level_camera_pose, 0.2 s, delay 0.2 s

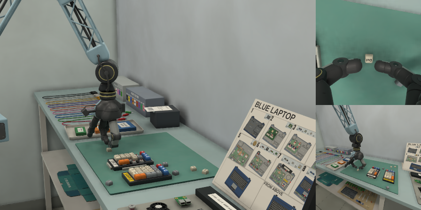R -184 530 1561, -1 100 -1, -47 0 88, 22, tips 0 -24 158, 30 124 157, 0 21 160, -30 125 157. Camera 561, 0 24 97, 100 1 0
R454633640499600499453500588022t500500500i500500500m500500500r500500500

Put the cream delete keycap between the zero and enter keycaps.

R454633641499600500453500588022m500499500r500501500
